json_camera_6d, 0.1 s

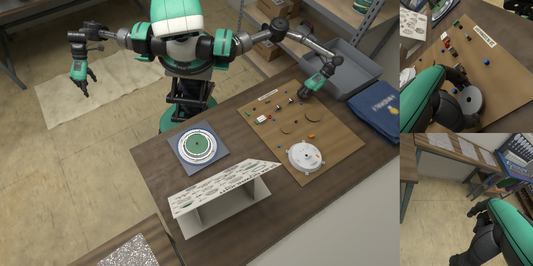R -513 -216 1131, 3 50 87, -17 86 -49, 55, tips 15 -1 125, 15 94 125, 6 43 74, -10 40 66, -22 39 60. L 568 -216 1303, 2 50 86, 87 -43 23, 49, tips 15 -15 124, 24 -79 126, 7 -79 125, -10 -41 58, -21 -41 53. Base. Camera 1870, -3 -50 -87
{"right": {"position": [-0.513, -0.216, 1.131], "rotation": [0.986, 0.129, -0.108, -0.165, 0.856, -0.489], "gripper": 0.055, "thumb": [0.015, -0.001, 0.125], "index": [0.015, 0.094, 0.125], "middle": [0.006, 0.043, 0.074], "ring": [-0.010, 0.040, 0.066], "little": [-0.022, 0.039, 0.060]}, "left": {"position": [0.568, -0.216, 1.303], "rotation": [-0.487, -0.749, 0.449, 0.873, -0.431, 0.227], "gripper": 0.049, "thumb": [0.015, -0.015, 0.124], "index": [0.024, -0.079, 0.126], "middle": [0.007, -0.079, 0.125], "ring": [-0.010, -0.041, 0.058], "little": [-0.021, -0.041, 0.053]}, "base": [0.000, 0.000, 0.000]}

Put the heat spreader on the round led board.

{"right": {"position": [-0.514, -0.216, 1.131], "rotation": [0.986, 0.128, -0.109, -0.165, 0.856, -0.489], "gripper": 0.054, "thumb": [0.015, -0.001, 0.125], "index": [0.015, 0.094, 0.126], "middle": [0.006, 0.043, 0.075], "ring": [-0.010, 0.040, 0.067], "little": [-0.021, 0.039, 0.060]}, "left": {"position": [0.561, -0.227, 1.276], "rotation": [-0.487, -0.749, 0.449, 0.873, -0.431, 0.228], "gripper": 0.035, "thumb": [0.016, -0.026, 0.123], "index": [0.024, -0.073, 0.125], "middle": [0.007, -0.073, 0.124], "ring": [-0.010, -0.042, 0.056], "little": [-0.021, -0.041, 0.052]}, "base": [0.000, 0.000, 0.000]}
